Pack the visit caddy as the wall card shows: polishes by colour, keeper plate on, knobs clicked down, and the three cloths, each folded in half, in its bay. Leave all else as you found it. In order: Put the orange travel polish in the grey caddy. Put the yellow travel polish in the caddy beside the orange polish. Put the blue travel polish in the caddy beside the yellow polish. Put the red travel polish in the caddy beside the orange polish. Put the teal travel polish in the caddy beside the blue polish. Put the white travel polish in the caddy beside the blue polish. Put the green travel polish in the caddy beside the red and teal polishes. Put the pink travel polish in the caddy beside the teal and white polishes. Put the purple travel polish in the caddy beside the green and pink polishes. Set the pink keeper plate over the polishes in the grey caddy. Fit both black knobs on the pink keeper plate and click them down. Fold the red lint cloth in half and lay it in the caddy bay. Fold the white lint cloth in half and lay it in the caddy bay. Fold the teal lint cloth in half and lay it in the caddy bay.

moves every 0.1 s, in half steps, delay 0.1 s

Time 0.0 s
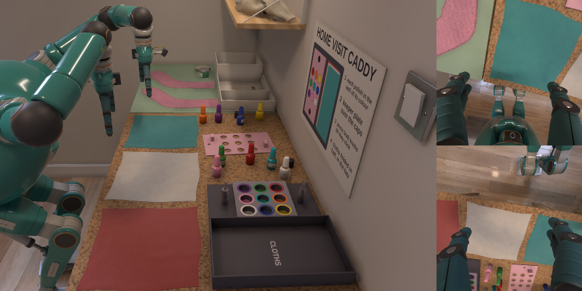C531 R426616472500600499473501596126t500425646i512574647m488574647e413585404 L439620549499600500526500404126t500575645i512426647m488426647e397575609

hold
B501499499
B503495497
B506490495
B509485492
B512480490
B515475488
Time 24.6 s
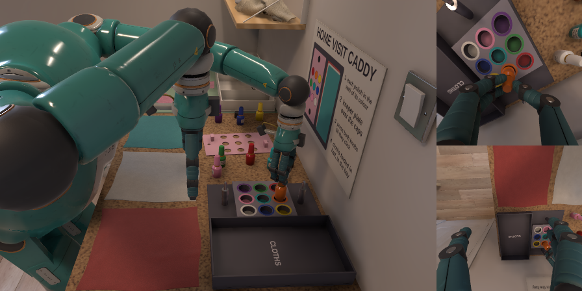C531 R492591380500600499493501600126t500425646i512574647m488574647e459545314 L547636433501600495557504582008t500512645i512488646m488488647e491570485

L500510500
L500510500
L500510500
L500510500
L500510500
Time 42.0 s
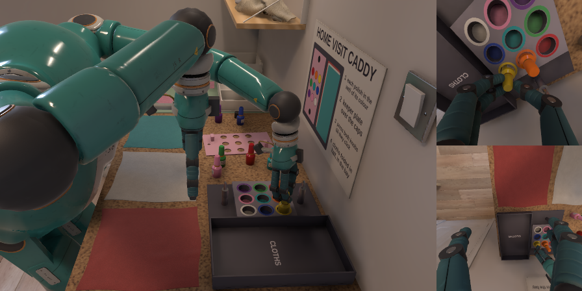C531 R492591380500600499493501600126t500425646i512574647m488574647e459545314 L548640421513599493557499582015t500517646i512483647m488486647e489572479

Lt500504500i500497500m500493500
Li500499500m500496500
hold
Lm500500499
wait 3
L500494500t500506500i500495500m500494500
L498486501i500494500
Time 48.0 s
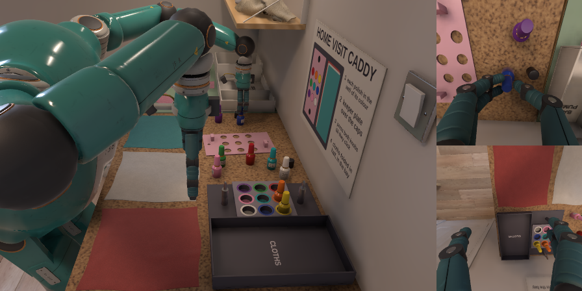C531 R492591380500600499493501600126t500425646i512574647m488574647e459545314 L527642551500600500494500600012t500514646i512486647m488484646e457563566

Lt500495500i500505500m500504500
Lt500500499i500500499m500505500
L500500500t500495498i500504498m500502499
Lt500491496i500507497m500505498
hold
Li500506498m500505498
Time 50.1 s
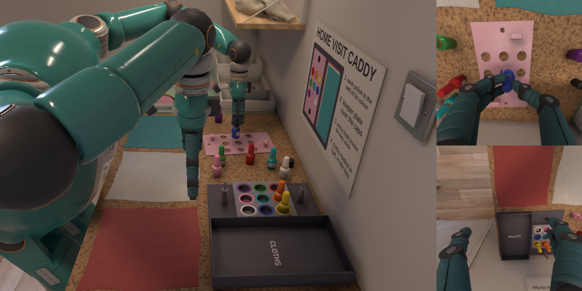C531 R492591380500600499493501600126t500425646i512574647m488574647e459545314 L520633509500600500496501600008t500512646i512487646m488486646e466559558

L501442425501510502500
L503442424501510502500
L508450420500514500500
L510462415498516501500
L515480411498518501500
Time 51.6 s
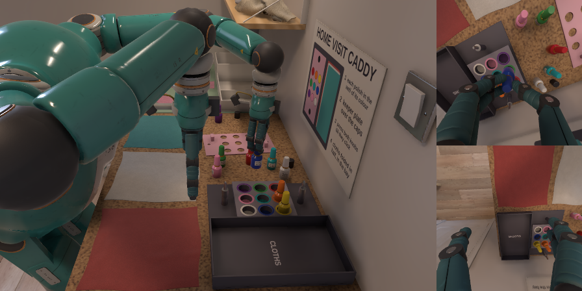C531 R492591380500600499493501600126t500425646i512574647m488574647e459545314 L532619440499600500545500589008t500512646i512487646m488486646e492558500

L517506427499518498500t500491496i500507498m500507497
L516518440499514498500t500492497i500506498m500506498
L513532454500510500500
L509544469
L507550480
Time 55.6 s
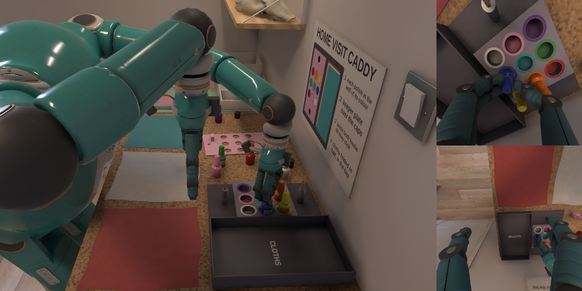C531 R492591380500600499493501600126t500425646i512574647m488574647e459545314 L537641421500600498557502582020t500518646i512482647m488481646e489572479

Lm500501500
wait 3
L502494499t500506500i500494500m500494500
L500486500
L500472500
L501460502
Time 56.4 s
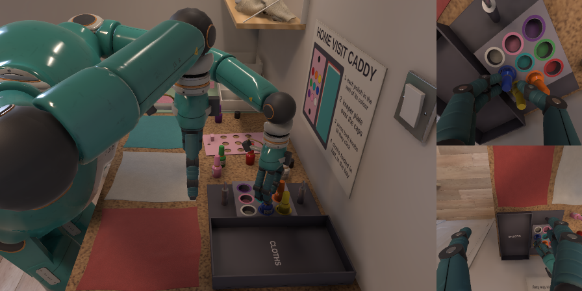C531 R492591380500600499493501600126t500425646i512574647m488574647e459545314 L537639421500600498557502582029t500524646i512477647m488478646e490570480

L499458509
L496466519
L498478533
L497488548
L495496566501498502500
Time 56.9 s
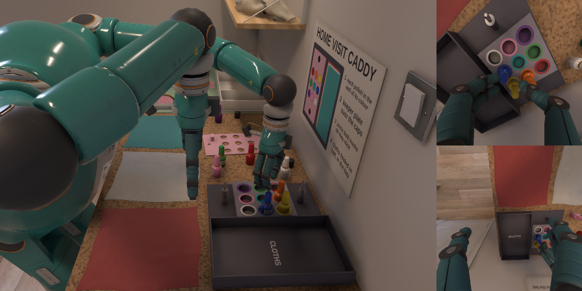C531 R492591380500600499493501600126t500425646i512574647m488574647e459545314 L537630428500600498557502582032t500525646i512476647m488476646e492565489

L494500579
L491502589500496500500
L491502593
L492500595503498501500
L493502595503498501500
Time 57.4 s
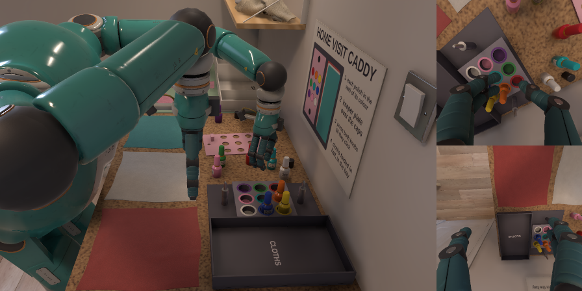C531 R492591380500600499493501600126t500425646i512574647m488574647e459545314 L534630452500600498555501584032t500525646i512476647m488476646e491564513

L493500593e481488578
L492502591501498502500
L494500584503498501500
L493504576503498501500
L495506560
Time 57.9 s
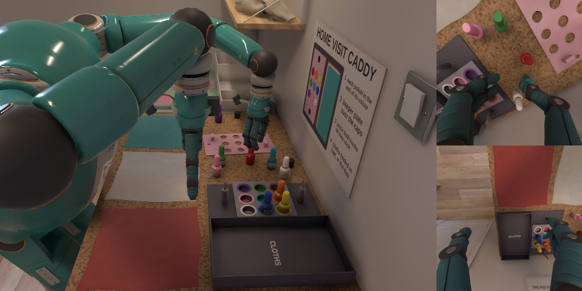C531 R492591380500600499493501600126t500425646i512574647m488574647e459545314 L533630473500600500553500585032t500525646i512476647m488476646e485562532

L496512546500498500500
L498526533
L497538520
L499542509
L501536502
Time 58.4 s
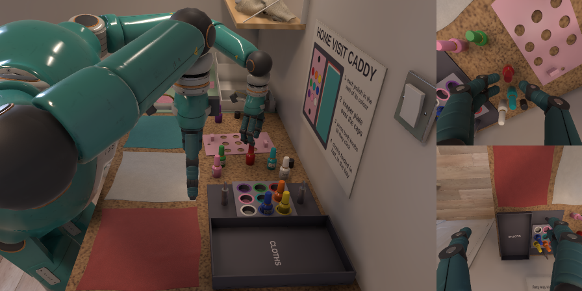C531 R492591380500600499493501600126t500425646i512574647m488574647e459545314 L532638483500600500552500585032t500525646i512476647m488476646e482565538

L500526500
L502516499
L500508500
hold
L500500500
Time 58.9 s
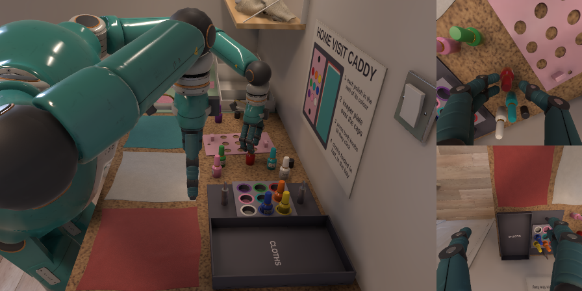C531 R492591380500600499493501600126t500425646i512574647m488574647e459545314 L532642483500600500552500585032t500525646i512476647m488476646e483567537

hold
Lt500495500i500504500m500503500
Lt500494500i500505500m500504500
Li500505500m500504500
L500498500t500494500i500505500m500504500
Lt500494500i500505500m500504500
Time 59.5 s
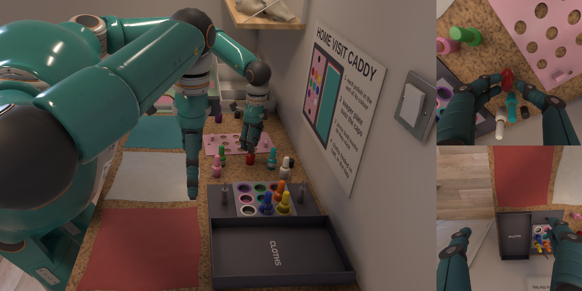C531 R492591380500600499493501600126t500425646i512574647m488574647e459545314 L532642483500600500552500585021t500519646i512481647m488480646e483567537

Lt500494500i500505500m500504500
Lt500494500i500505500m500504501
Lt500494500i500505500m500504501
Lt500499500i500501500m500505500
Lm500506499
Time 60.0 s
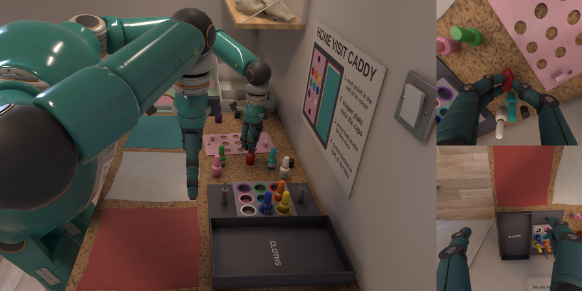C531 R492591380500600499493501600126t500425646i512574647m488574647e459545314 L532642483500600500552500585010t500512646i512485647m488485647e483567537

Lt500495498i500504499m500503499
Lt500490496i500507497m500504498
Lt500489496i500508498m500505498
Li500507497
hold
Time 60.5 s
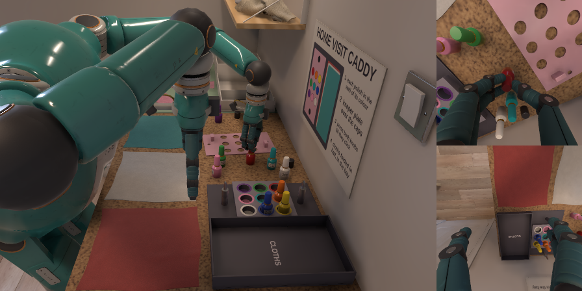C531 R492591380500600499493501600126t500425646i512574647m488574647e459545314 L532642483500600500552500585008t500511646i512486647m488486647e483567537

Li500508497
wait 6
L500494500
L500486500
L500470500
L500458500
L499442498
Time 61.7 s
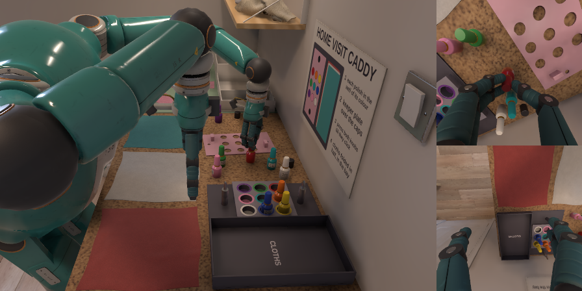C531 R492591380500600499493501600126t500425646i512574647m488574647e459545314 L532637483500600500552500585008t500511646i512486647m488486647e482564538

L499432498
L503434497
L505442490
L509456479500502500500
L513468467501504502500
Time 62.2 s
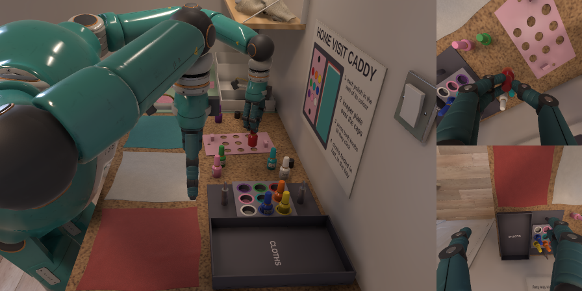C531 R492591380500600499493501600126t500425646i512574647m488574647e459545314 L533620481500600500553500585008t500511646i512486647m488486647e483557536

L519482450501508502500
L525494437500508500500
L531498424499510498500
L535500418500512500500
L534500416502512499500
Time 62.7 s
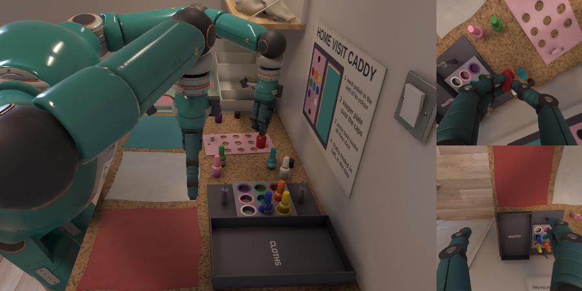C531 R492591380500600499493501600126t500425646i512574647m488574647e459545314 L540618463499600500560501580008t500511646i512486647m488486647e490558518

L531500424502510499500
L526502434499510498500
L522508446499508498500
L517520459499506498500
L513532472
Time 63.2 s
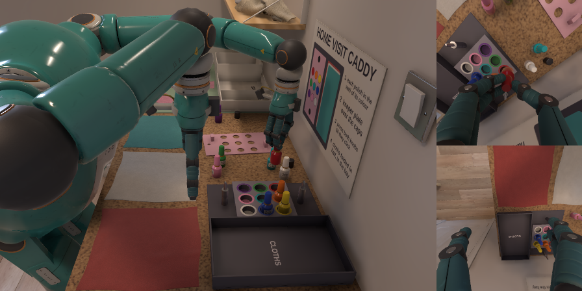C531 R492591380500600499493501600126t500425646i512574647m488574647e459545314 L547620447500600500566500575008t500511646i512486647m488486647e492560497

L508546486
L502552495
L500548500
L500538500
L500528500
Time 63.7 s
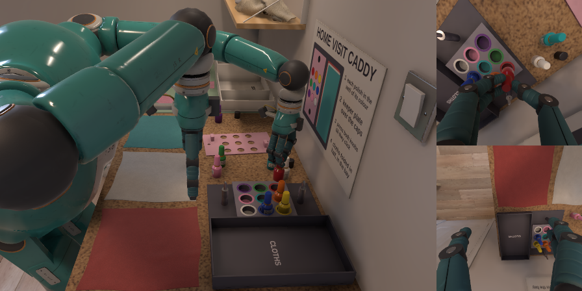C531 R492591380500600499493501600126t500425646i512574647m488574647e459545314 L548632445500600500566500575008t500511646i512486647m488486647e492566494

L500516500
L500508500
hold
hold
Lm500507498
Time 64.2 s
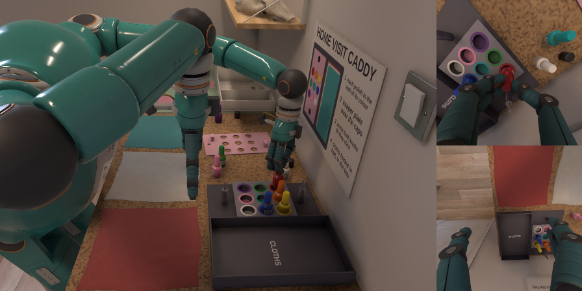C531 R492591380500600499493501600126t500425646i512574647m488574647e459545314 L548635445500600500566500575008t500511646i512486647m488486647e492568494

hold
L498500501497500499500
L498502501495500498500
L498504501
L499506503497500499500
L500506500
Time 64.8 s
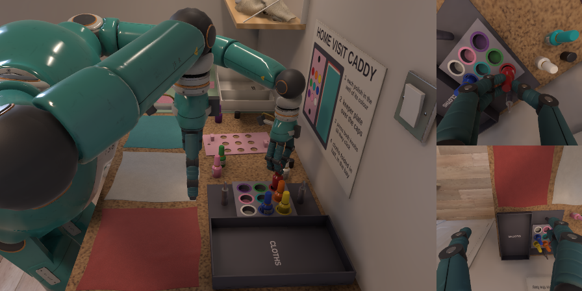C531 R492591380500600499493501600126t500425646i512574647m488574647e459545314 L547635445501600497566501575008t500511646i512486647m488486647e492568497

L500508500
L499508498
L500508500
L500508500
L500508500
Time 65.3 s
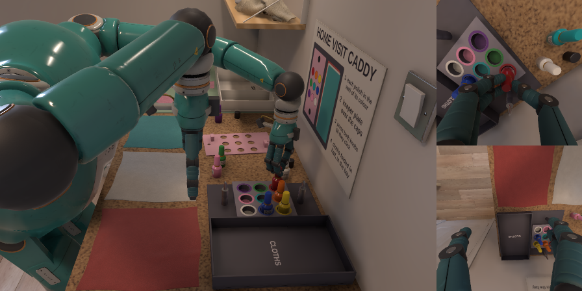C531 R492591380500600499493501600126t500425646i512574647m488574647e459545314 L547637445501600497566501575008t500511646i512486647m488486647e492569497

L500508500
L500508500
L500508500
L500508500
L500508500
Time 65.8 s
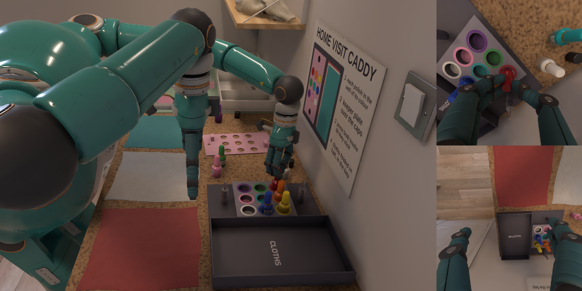C531 R492591380500600499493501600126t500425646i512574647m488574647e459545314 L547640445501600497566501575008t500511646i512486647m488486647e492571496

L500506500
L500504500
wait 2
Lt500496499i500504499m500503499
Lt500500501i500500501m500501500
Lt500501500i500498500m500498500
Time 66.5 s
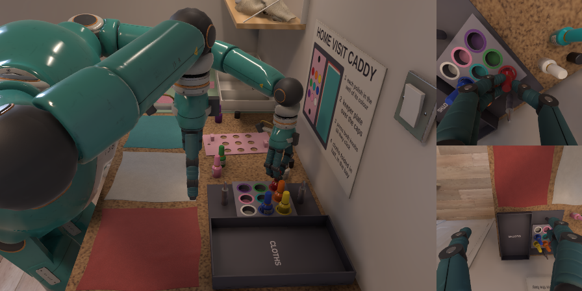C531 R492591380500600499493501600126t500425646i512574647m488574647e459545314 L547640445501600497566501575008t500511646i512486647m488486647e492571496

Lt500502500i500497500m500497500
Lt500504499i500496499m500496500
Lt500507499i500494500m500494500
Li500497499m500496499
Li500499500m500499500
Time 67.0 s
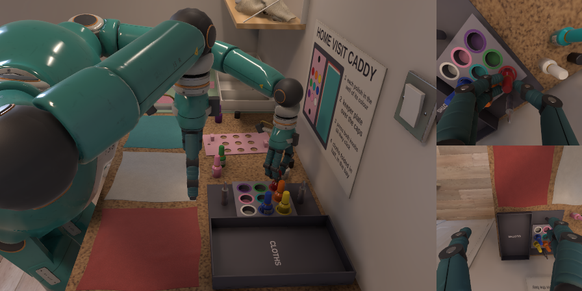C531 R492591380500600499493501600126t500425646i512574647m488574647e459545314 L547641445501600497566501575022t500519645i512480647m488480647e492571496

Lt500501500i500502500m500501500
hold
Li500501500
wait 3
L500494500t500506500i500494500m500495500
L500486500
L500474500
L501466502
